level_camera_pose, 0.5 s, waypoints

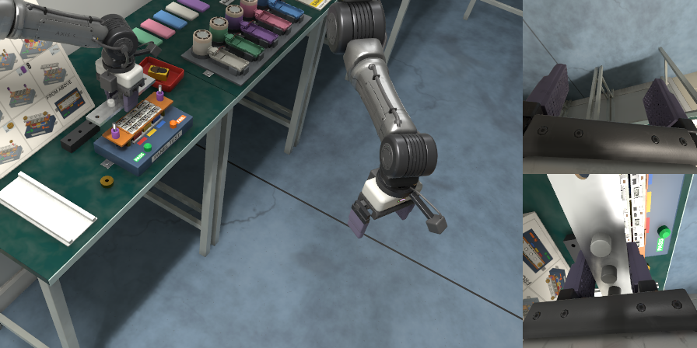R -220 893 980, 0 100 0, 86 0 -51, 40. L 319 810 623, 0 100 0, -88 0 -48, 94. Base. Camera 1022, 9 75 66, 99 -12 0
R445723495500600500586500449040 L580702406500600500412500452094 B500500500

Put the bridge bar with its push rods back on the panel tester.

R454725498500600501586500449028
